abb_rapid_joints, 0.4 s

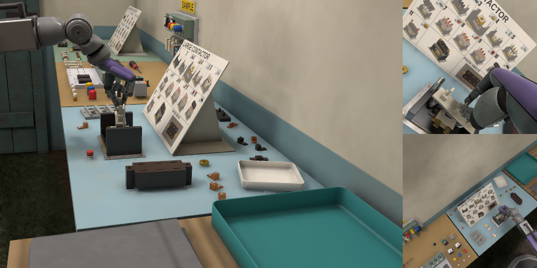R joints -14 97 78 7 -62 -11, 677 197 132, -3 -1 -100, 91 41 -3, 0, tips 18 39 121, 17 56 121, 7 32 70, -8 28 64, -17 31 56. Torso joints 619. Base. Camera 987 -987 479, -6 94 -34, 99 8 5
MoveAbsJ [-14.4,96.9,78.1,6.7,-62.1,-11.3], vmax, fine, tool0;
g_MoveTo 0.0;
Set_thumb [17.9,38.5,121.3];
Set_index [16.6,56.1,121.0];
Set_middle [6.9,32.2,69.7];
Set_ring [-7.7,28.2,64.1];
Set_little [-16.8,30.8,56.0];
Set_torso [618.6];
Set_base [0.0,0.0,0.0];

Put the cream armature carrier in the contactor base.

MoveAbsJ [-14.5,97.2,78.5,6.6,-62.5,-11.1], vmax, fine, tool0;
Set_thumb [18.9,61.5,110.3];
Set_index [20.4,35.8,113.2];
Set_middle [6.9,32.0,70.3];
Set_ring [-7.8,28.3,62.7];
Set_little [-16.2,30.9,57.1];
